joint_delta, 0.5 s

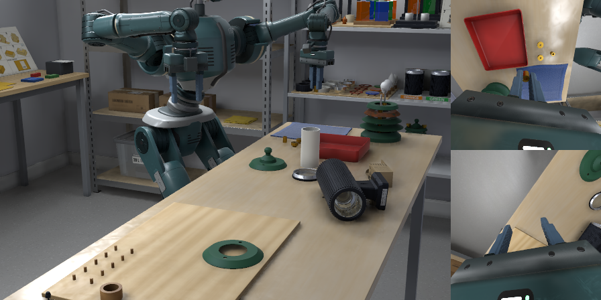R joints 134 67 -125 92 -74 95 -140, 442 -418 1004, 0 0 -100, 32 95 0, 60. L joints 117 42 -108 108 109 -85 153, 428 170 966, 0 0 -100, -100 -2 0, 14. Torso joints 317. Base. Camera 1707 -1483 1311, -70 67 -27, 69 72 -1

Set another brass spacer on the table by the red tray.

R500500500500500501500500 L422362490521439595546486 B500500500
